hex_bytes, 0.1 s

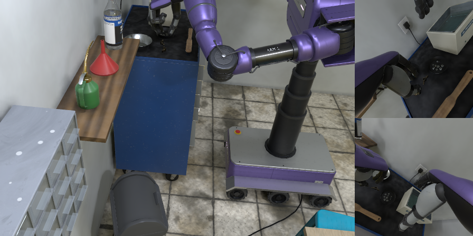R 45 633 1953, 0 100 0, -100 0 8, 168, tips 26 -19 216, 37 182 218, 7 183 219, -22 184 213, -49 181 180. L -14 797 1725, 2 100 -1, 92 -2 -40, 35, tips 26 -51 218, 41 -112 220, 11 -112 220, -17 -70 116, -37 -69 104. Camera 1858, 4 63 78, 100 -6 0

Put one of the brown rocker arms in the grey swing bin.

80080080080080080000080080080080080080080080080080080080080080080083B7E087A800800800CB0800800800800800800800800800800800800800800800
